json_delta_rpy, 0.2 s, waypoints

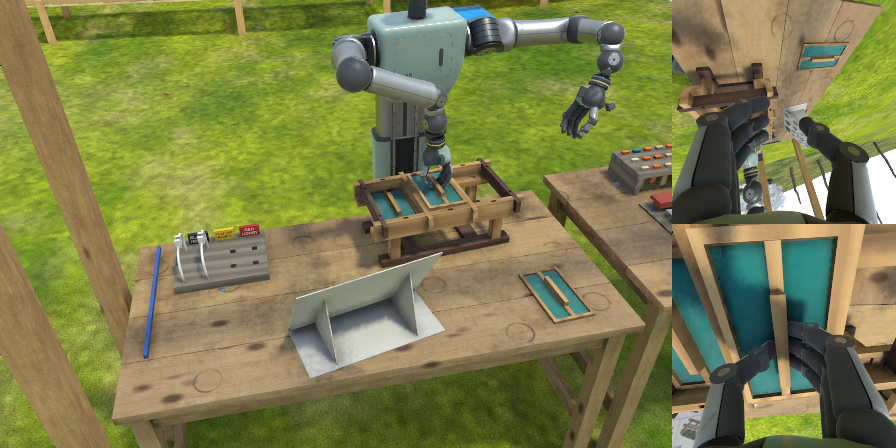R 375 -16 216, 0 7 -100, -6 100 7, 8, tips 0 -15 144, 23 10 146, 0 10 147, -23 10 146. L 454 406 381, 30 -49 -82, 95 8 30, 34, tips 0 27 145, 23 -25 146, 0 -25 147, -23 -25 147. Base. Camera 1926 -598 1251, -80 12 -59, 19 98 -6

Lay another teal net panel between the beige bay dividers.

{"right": {"position": {"x": -0.2, "y": 1.5, "z": -1.7}, "grip": 0.00, "thumb": {"thumb_x": 0.0, "thumb_y": 26.1, "thumb_z": -14.0}, "index": {"index_x": 0.0, "index_y": -16.8, "index_z": -7.9}, "middle": {"middle_x": 0.0, "middle_y": -17.9, "middle_z": -8.9}, "ring": {"ring_x": 0.0, "ring_y": -16.0, "ring_z": -7.0}}, "left": {"position": {"x": -0.1, "y": -0.1, "z": 0.0}, "thumb": {"thumb_x": 0.0, "thumb_y": 0.2, "thumb_z": -0.1}, "index": {"index_x": 0.0, "index_y": -0.1, "index_z": -0.1}, "middle": {"middle_x": 0.0, "middle_y": 0.0, "middle_z": -0.1}, "ring": {"ring_x": 0.0, "ring_y": -0.1, "ring_z": -0.1}}}
